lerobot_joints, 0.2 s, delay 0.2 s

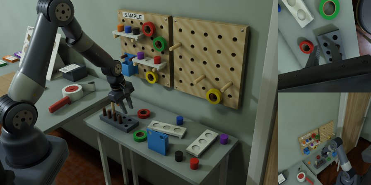R joints 35 42 98 -10 28 -83, 428 -279 111, 12 -18 -98, -81 55 -21, 29. Torso joints 501. Camera -618 -588 793, 85 20 -48, 19 -98 -8
{"j1.pos": 35.0, "j2.pos": 42.1, "j3.pos": 97.9, "j4.pos": -9.6, "j5.pos": 28.3, "j6.pos": -82.6, "grip.pos": 26, "t1.pos": 501.2}

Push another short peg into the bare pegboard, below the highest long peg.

{"j1.pos": 31.8, "j2.pos": 46.2, "j3.pos": 92.8, "j4.pos": -0.2, "j5.pos": 40.4, "j6.pos": -90.0, "grip.pos": 26, "t1.pos": 501.3}
